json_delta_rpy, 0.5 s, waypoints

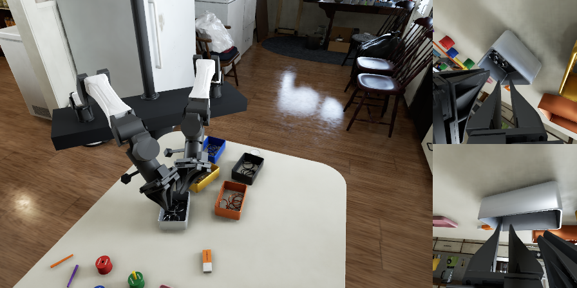R 666 -114 57, 56 36 -75, -57 82 -2, 14. L 630 -61 63, 67 -35 -66, -17 79 -59, 14. Camera 1220 -210 679, -74 33 -59, 40 92 2

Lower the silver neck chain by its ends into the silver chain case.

{"right": {"position": {"x": -38.0, "y": -17.0, "z": 75.7}, "rotation": {"roll": -5.6, "pitch": 0.6, "yaw": -2.8}, "grip": 0.80}, "left": {"position": {"x": -21.1, "y": 79.6, "z": 63.8}, "rotation": {"roll": 3.4, "pitch": 7.1, "yaw": 5.4}, "grip": 0.80}}
